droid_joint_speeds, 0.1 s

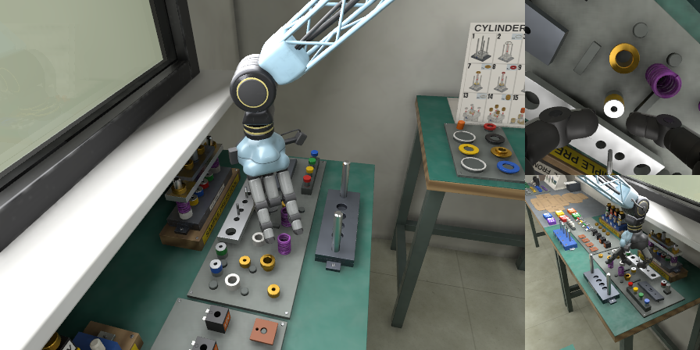R joints 16 66 28 71 -34 50 -115, 890 -17 45, 1 -1 -100, -69 72 -2, 25, tips 0 -25 158, 30 119 162, 0 23 160, -30 119 162. Torso joints 566. Camera 611 511 561, 37 -71 -60, -90 -42 -7

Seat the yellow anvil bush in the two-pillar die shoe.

[0.00, -0.01, 0.00, 0.01, 0.00, -0.01, 0.00, 0.83, 0.000, 0.000, 0.000, 0.000, 0.016, -0.019, 0.000, 0.000, 0.000, 0.000, 0.016, -0.019, 0.000]
